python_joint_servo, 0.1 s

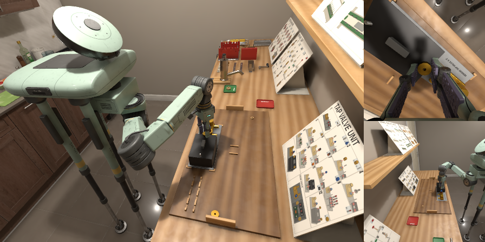R joints 65 104 -65 127 -64 100 -152, 564 13 104, 0 0 -100, -64 77 0, 26. Torso joints 610. Base. Camera 723 -694 727, -28 75 -60, 96 26 -12
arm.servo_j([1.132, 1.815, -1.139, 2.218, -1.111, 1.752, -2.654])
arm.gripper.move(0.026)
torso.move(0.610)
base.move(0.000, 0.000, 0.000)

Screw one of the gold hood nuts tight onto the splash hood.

arm.servo_j([1.131, 1.816, -1.139, 2.217, -1.110, 1.753, -2.654])
arm.gripper.move(0.021)
